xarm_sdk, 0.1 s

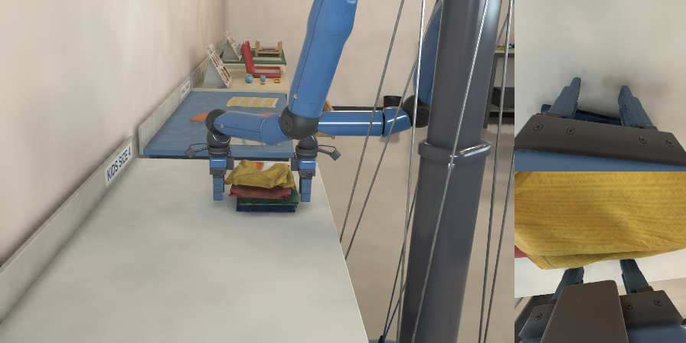R 330 58 25, 0 0 -100, 80 -60 0, 58. L 490 268 25, 0 -1 -100, 80 -60 0, 60. Base. Camera -807 1113 605, 75 -58 -31, -60 -80 2
right.set_servo_cartesian([330.1, 57.8, 25.2, 180.0, 0.1, 53.1])
right.set_gripper_position(525)
left.set_servo_cartesian([489.8, 267.9, 25.3, 179.8, 0.3, 52.8])
left.set_gripper_position(540)
base.move(0.0, 0.0, 0.0)

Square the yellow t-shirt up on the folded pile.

right.set_servo_cartesian([330.1, 57.8, 22.8, 179.9, 0.0, 53.1])
right.set_gripper_position(552)
left.set_servo_cartesian([489.3, 267.9, 23.1, 179.7, 0.3, 52.8])
base.move(-0.1, 0.0, 0.0)
